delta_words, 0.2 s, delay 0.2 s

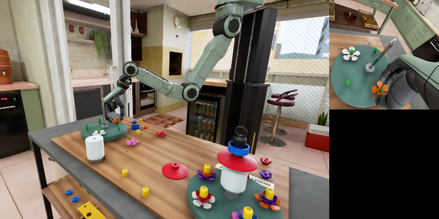R -246 271 808, 18 98 1, -98 18 -4, 35, tips 19 28 148, 31 82 150, 8 82 149, -14 51 70. Base. Camera 345, 1 26 96, 100 -3 0

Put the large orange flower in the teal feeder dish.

R down 9 tipaway 0 close 15t501507499i499496500m500498500r500500500 B500500500
